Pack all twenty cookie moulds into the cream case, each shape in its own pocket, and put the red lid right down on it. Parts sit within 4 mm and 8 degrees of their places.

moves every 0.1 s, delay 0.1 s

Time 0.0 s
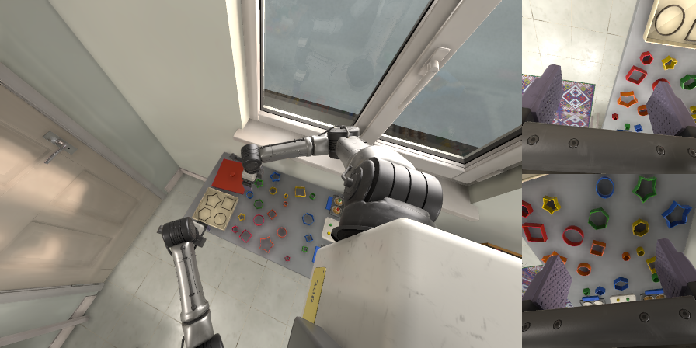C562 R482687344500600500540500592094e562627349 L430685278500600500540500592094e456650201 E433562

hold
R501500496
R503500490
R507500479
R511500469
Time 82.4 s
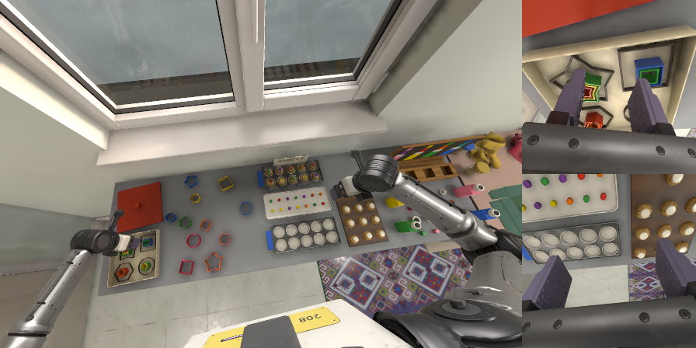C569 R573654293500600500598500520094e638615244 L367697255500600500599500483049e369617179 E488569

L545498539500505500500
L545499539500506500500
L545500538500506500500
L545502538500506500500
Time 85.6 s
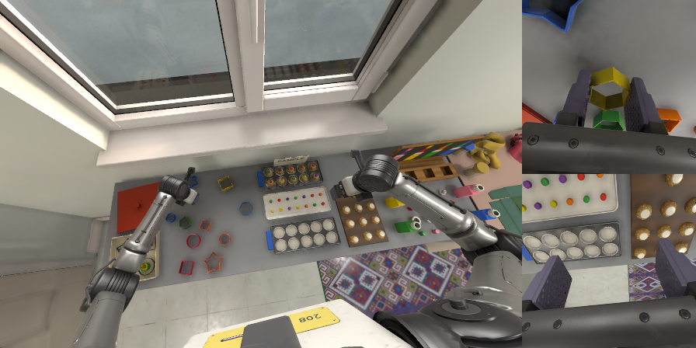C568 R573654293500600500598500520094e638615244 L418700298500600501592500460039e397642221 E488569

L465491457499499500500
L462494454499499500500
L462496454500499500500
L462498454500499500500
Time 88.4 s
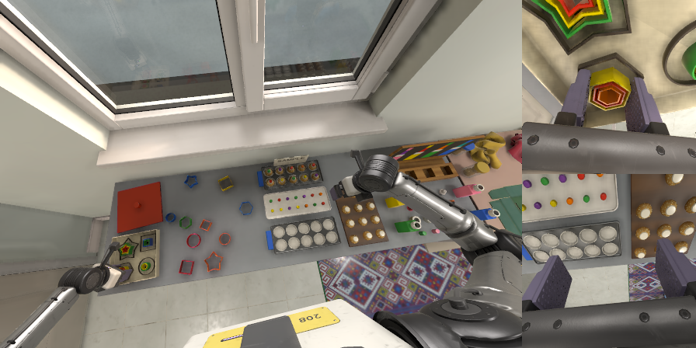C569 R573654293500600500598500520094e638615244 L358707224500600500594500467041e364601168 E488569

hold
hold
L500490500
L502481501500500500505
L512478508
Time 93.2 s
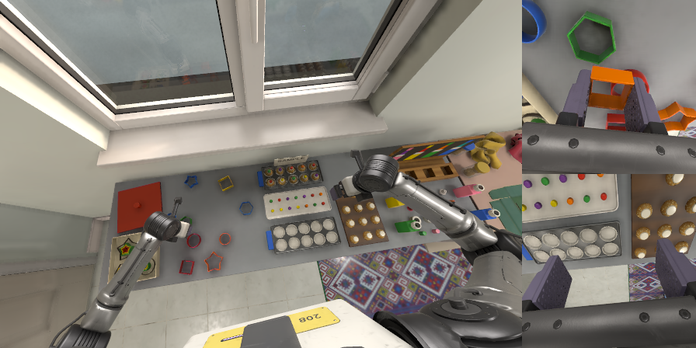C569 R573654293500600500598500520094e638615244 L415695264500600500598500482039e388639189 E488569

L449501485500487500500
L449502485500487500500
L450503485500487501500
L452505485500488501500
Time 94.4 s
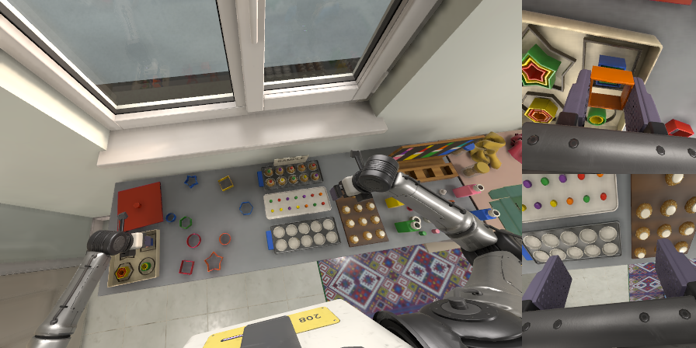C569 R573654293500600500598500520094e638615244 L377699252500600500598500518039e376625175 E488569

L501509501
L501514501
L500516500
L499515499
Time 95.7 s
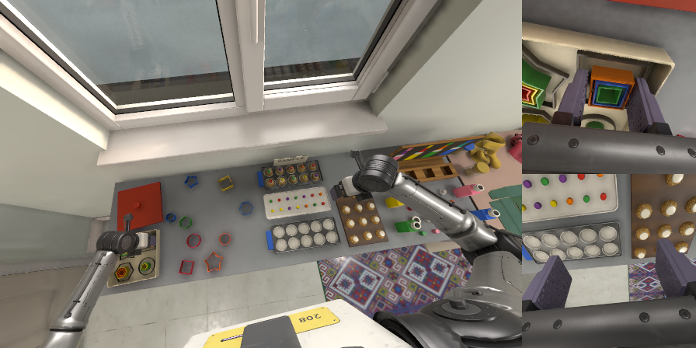C569 R573654293500600500598500520094e638615244 L377706252500600500598500519045e379628177 E488569

L517479524500497500500
L527488535500496500500
L531496541500495500500
L531503542500495500500
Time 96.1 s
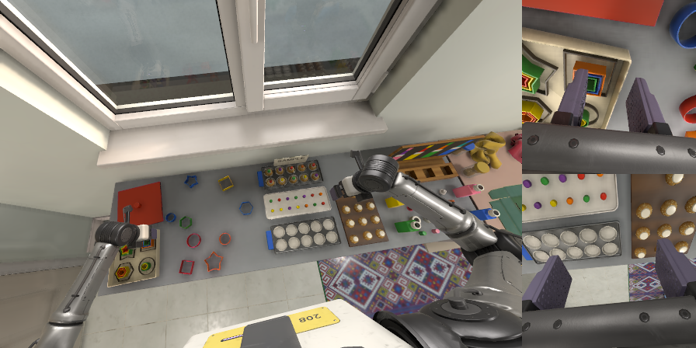C569 R573654293500600500598500520094e638615244 L383697261500600500597500523046e379630182 E488569

L528507539500495500500
L522509529500496500500
L514508519500496500500
L506504508
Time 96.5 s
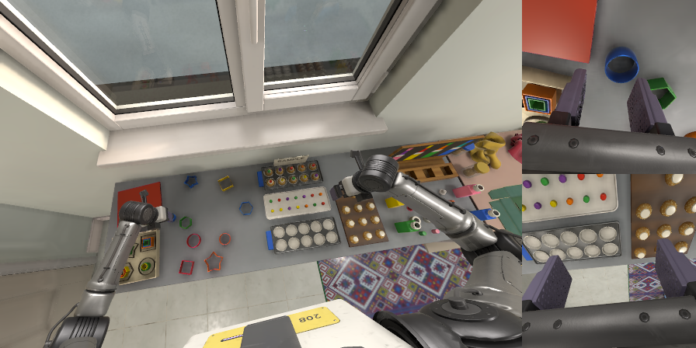C568 R573654293500600500598500520094e638615244 L395699276500600500596500529048e387639196 E488569

hold
L500500500
hold
L500501500
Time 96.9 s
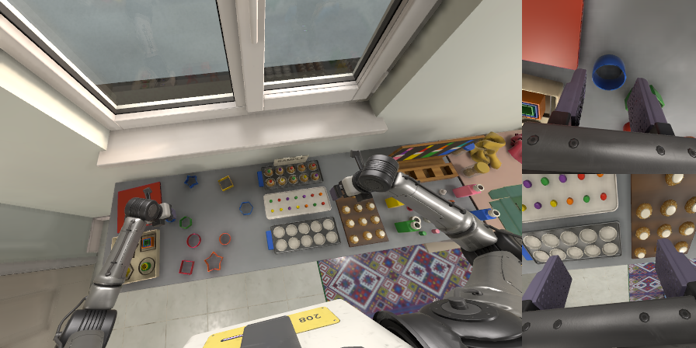C569 R573654293500600500598500520094e638615244 L396701279500600500595500531048e389641198 E488569

L500506500
L500513499
L500516499
L500515500500500500489
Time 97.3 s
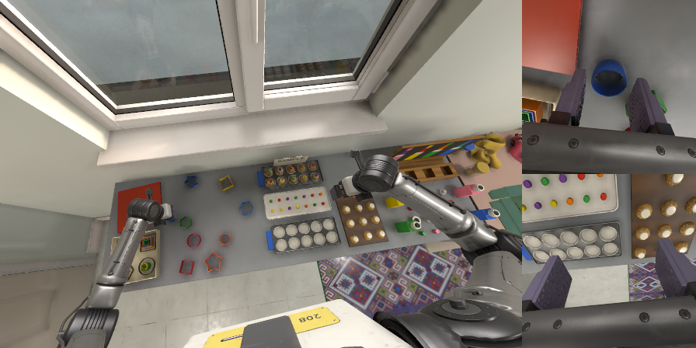C569 R573654293500600500598500520094e638615244 L396704278500600500595500531048e390641198 E488569

L500510500
L500505500
hold
hold
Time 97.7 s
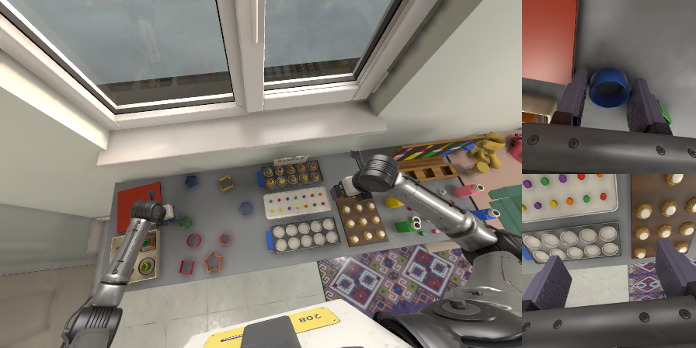C569 R573654293500600500598500520094e638615244 L396708278500600500595500531045e391642199 E488569

hold
hold
L500500500500500500497
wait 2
L500490500
L499480498
L496475490
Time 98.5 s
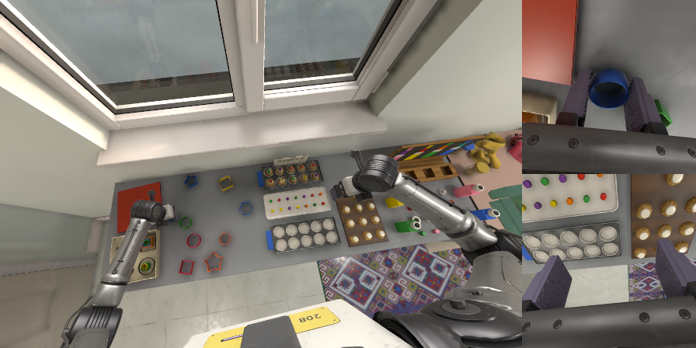C569 R573654293500600500598500520094e638615244 L396706278500600500595500531039e391642199 E488569

L492477479
L488483464
L485489455
L484495450
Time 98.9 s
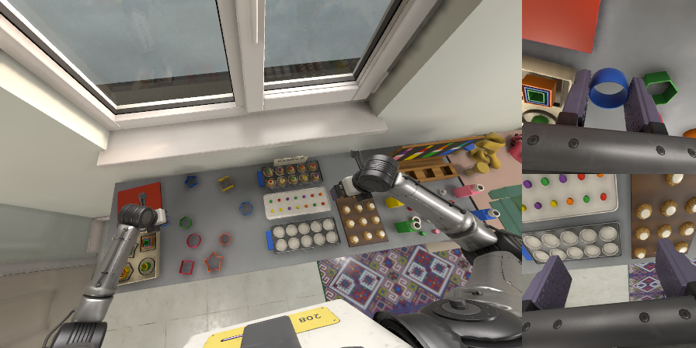C568 R573654293500600500598500520094e638615244 L393697270500600500595500531039e385637190 E488569

L484498450
L484500450e489475457
L483502451
L484505452
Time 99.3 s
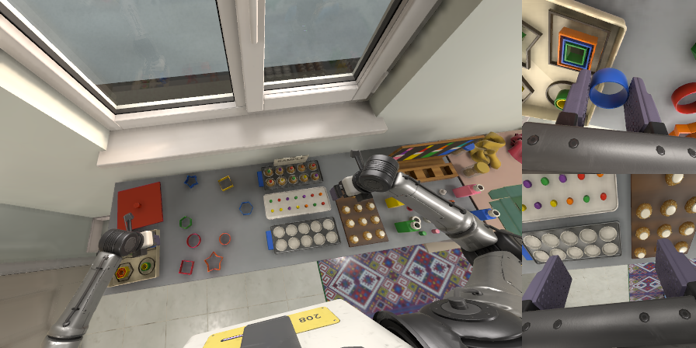C569 R573654293500600500598500520094e638615244 L387696250500600500595500531039e379627171 E488569

L485507456
L489507467
L493505479
L497503491
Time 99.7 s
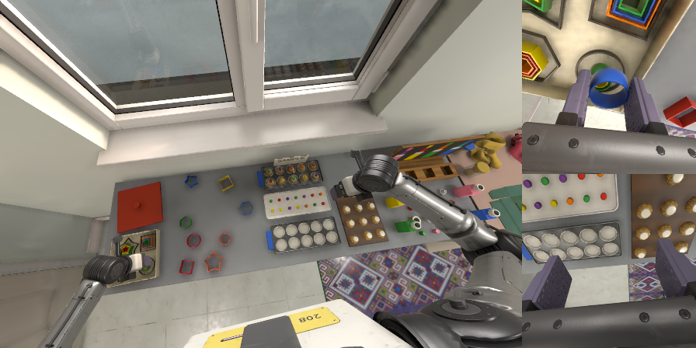C569 R573654293500600500598500520094e638615244 L381698232500600500595500531039e377617158 E488569

hold
hold
L500500500
L500501499
L500504499
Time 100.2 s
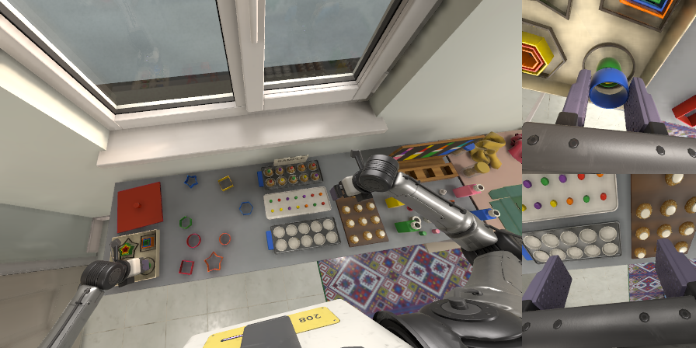C569 R573654293500600500598500520094e638615244 L380699230500600500595500531039e377616157 E488569

L501508500
L501513500
L500517500
L500515500
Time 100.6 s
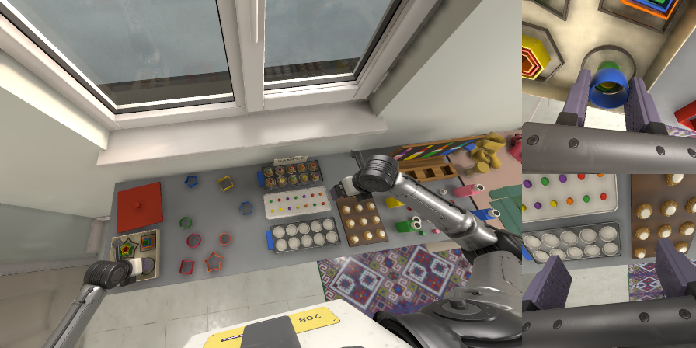C569 R573654293500600500598500520094e638615244 L380702229500600500595500531039e378618157 E488569

L500511500500500500506
L500506500
hold
hold
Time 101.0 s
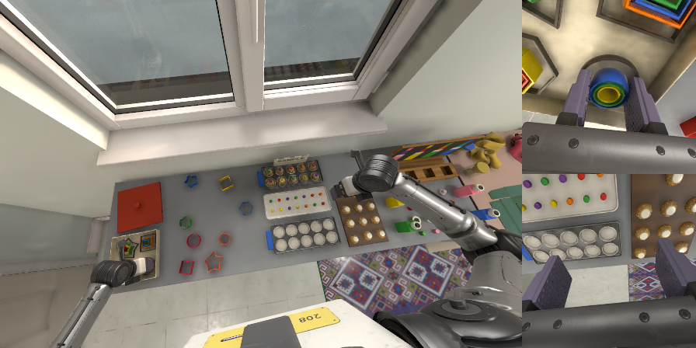C569 R573654293500600500598500520094e638615244 L380707229500600500595500531039e380620158 E488569

hold
hold
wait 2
L500490500
L501480503500501500530
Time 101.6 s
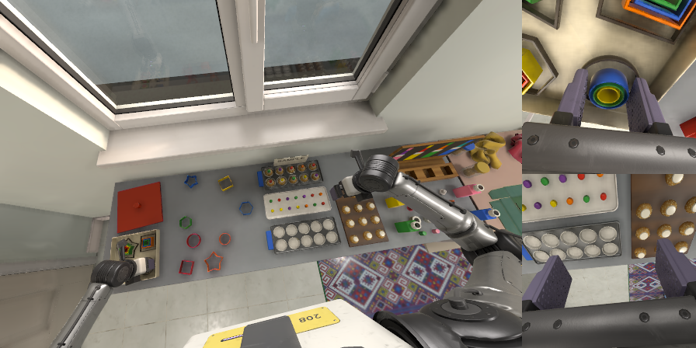C569 R573654293500600500598500520094e638615244 L380707229500600500595500531045e380621158 E488569

L505477515501502500500
L510482530502503500500
L517488544503503501500
L519492552504504501500
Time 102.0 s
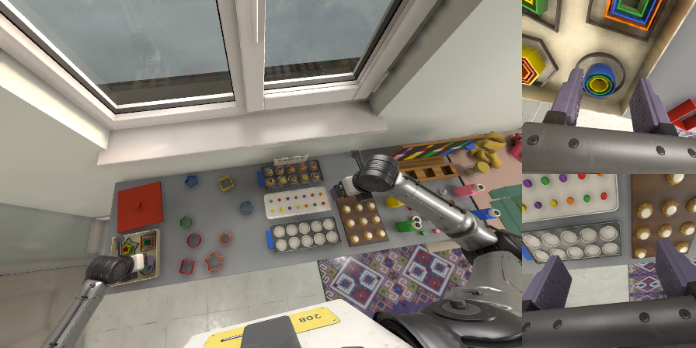C569 R573654293500600500598500520094e638615244 L382699235500600501596500529057e377619160 E488569

L520494555504505500500
L520496555504505500500
L521498555504505501500
L521499555504505501500
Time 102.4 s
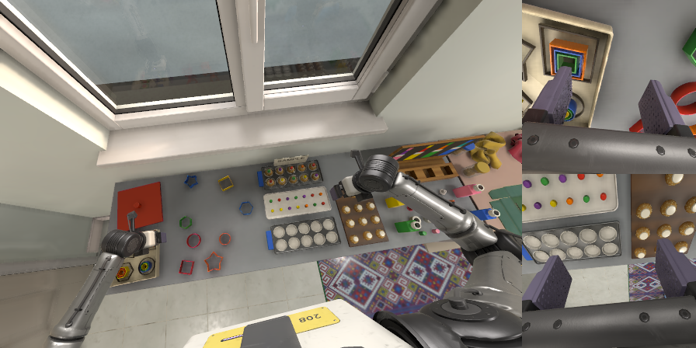C569 R573654293500600500598500520094e638615244 L390696257499600507597499523075e380630175 E488569

L520500555505506500500
L519501555505506500500
L520501555505506501500
L521501555505506501500
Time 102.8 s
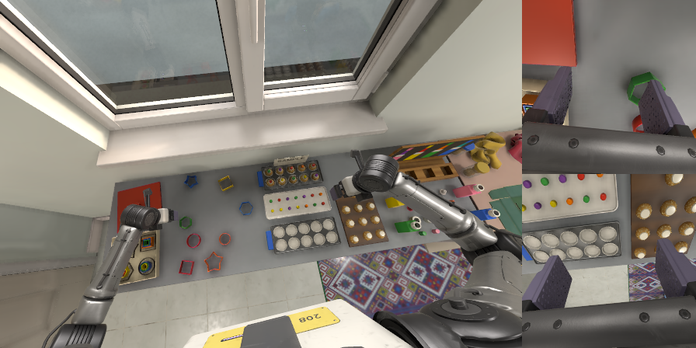C569 R573654293500600500598500520094e638615244 L398696280499599513599499515075e387639194 E488569

L520503554505505501500
L520504554504505501500
L520504553504505501500
L519504550504504500500
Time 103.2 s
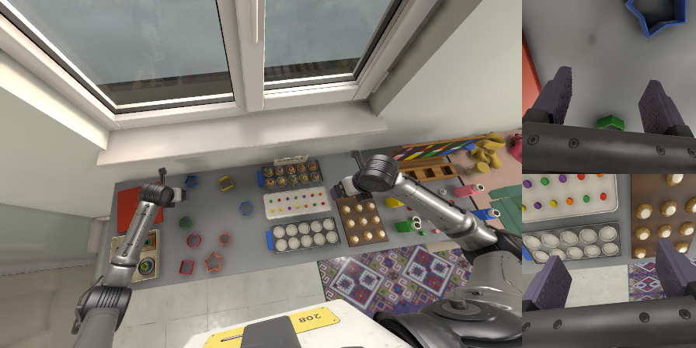C569 R573654293500600500598500520094e638615244 L407697303499598519600500507075e396643213 E488569

L514505538503503500500
L509504525503503500500
L504502511
hold
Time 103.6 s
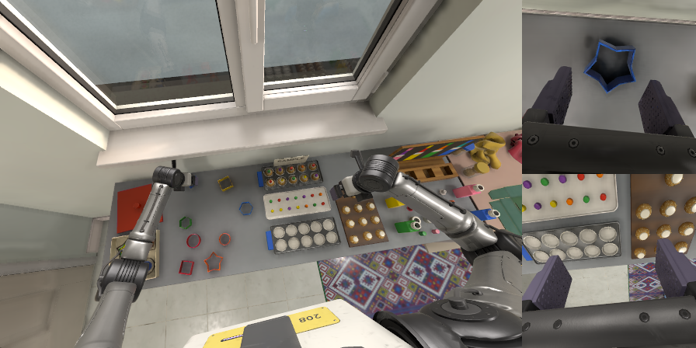C568 R573654293500600500598500520094e638615244 L413699319500597523600500502075e403643228 E488569

hold
hold
hold
L499507499
L499514499500501501500
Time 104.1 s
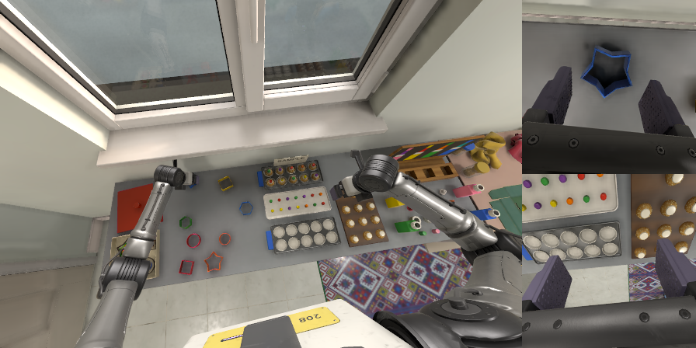C569 R573654293500600500598500520094e638615244 L413699320500597524600500501075e404643229 E488569

L500517499
L501515500500500500497
L501510500500500500496
L500505500
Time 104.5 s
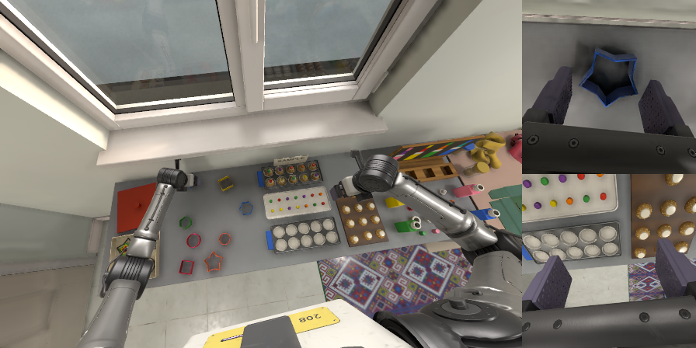C569 R573654293500600500598500520094e638615244 L413705320500597524600500501075e405644229 E488569

hold
L500500500500500500497
hold
L500500500500500500497
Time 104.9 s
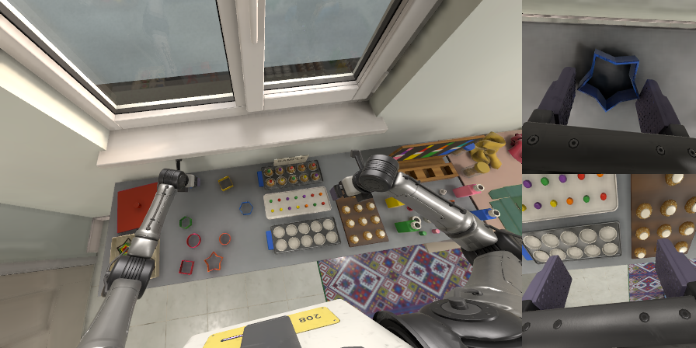C569 R573654293500600500598500520094e638615244 L413706320499597524600501500068e406644229 E488569

hold
L500500500500500500497
hold
hold
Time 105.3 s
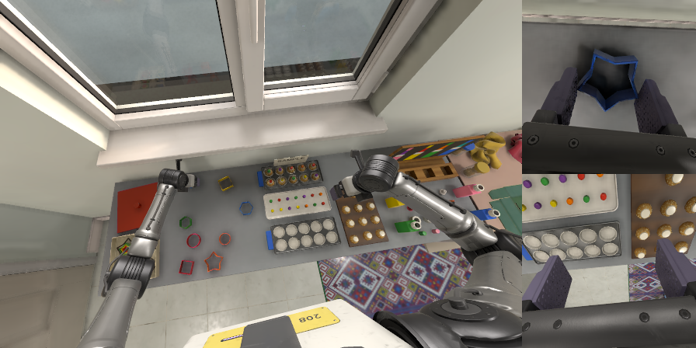C569 R573654293500600500598500520094e638615244 L413706320499597524600501500064e406644229 E488569

L500489500
L498479498500499500500
L491476489500496500500
L483481477500493499500
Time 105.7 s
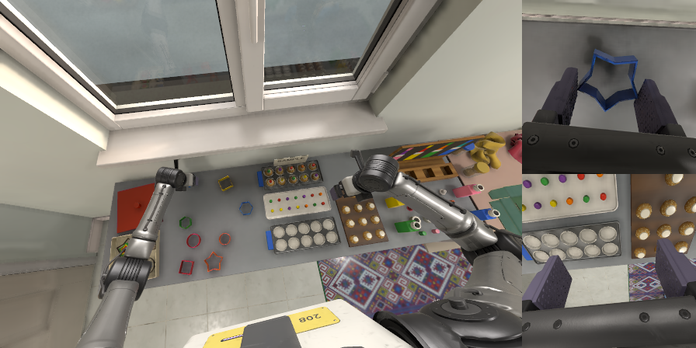C569 R573654293500600500598500520094e638615244 L413701319499597524600501501064e404644228 E488569

L474486465500491500500
L468490458500489500500
L466494454500488500500
L466496454500487500500
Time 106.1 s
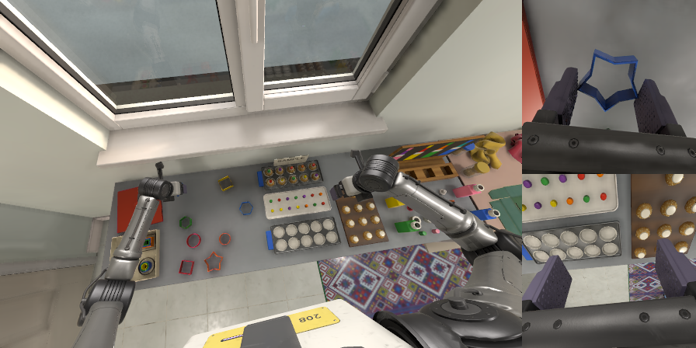C569 R573654293500600500598500520094e638615244 L402695305496597524599500515064e396643215 E488569

L466498454499486500500
L466499454499485500500
L466500454500485500500
L466500454500485500500
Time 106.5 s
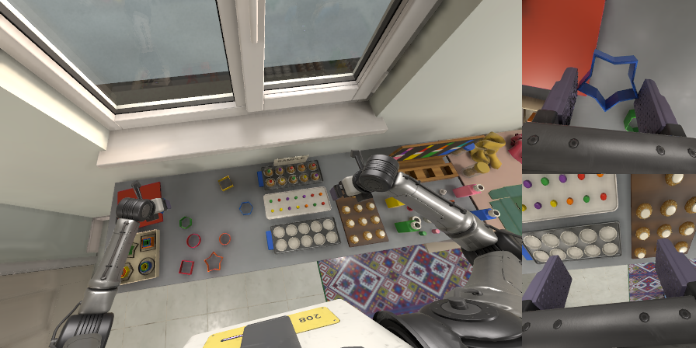C569 R573654293500600500598500520094e638615244 L388694285491597522594500535064e388640196 E488569

L466501453500485500500
L466502454500485500500
L466503454500485500500
L466504454500486500500
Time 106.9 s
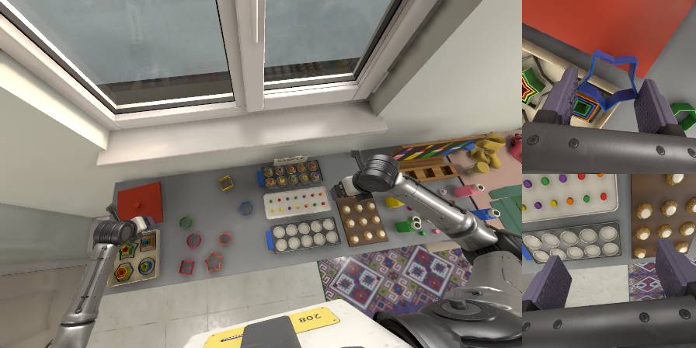C569 R573654293500600500598500520094e638615244 L374695266487597520584500554064e384634179 E488569

L467505455499487500500
L469506457499489500500
L476505468500490501500
L484504479500492501500
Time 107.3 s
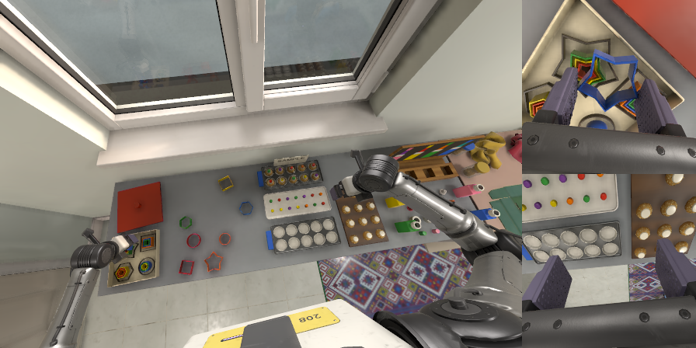C569 R573654293500600500598500520094e638615244 L360697248484597517573500568064e383628165 E488569

L493503490500495500500
L498501497
hold
hold
hold
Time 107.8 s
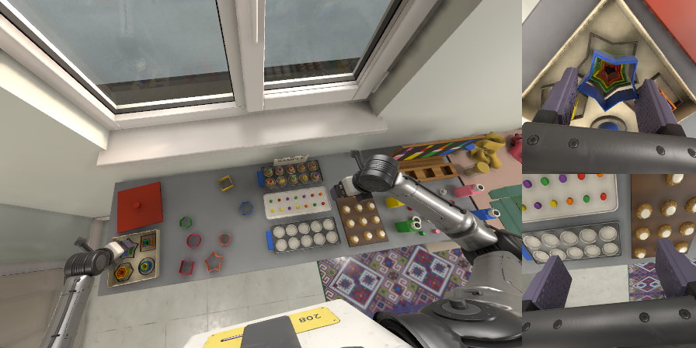C569 R573654293500600500598500520094e638615244 L357698244482597516569500573064e383627161 E488569

L500504500
L500508500
L501514500
L500516500
L500515500
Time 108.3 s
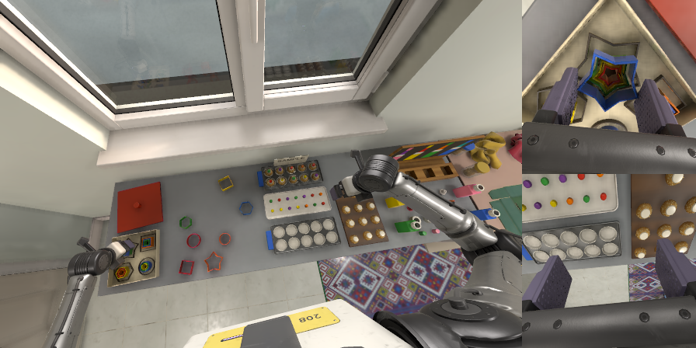C569 R573654293500600500598500520094e638615244 L357701244482597516569500573064e384628162 E488569

L500511500500500500507
L500506500
hold
hold
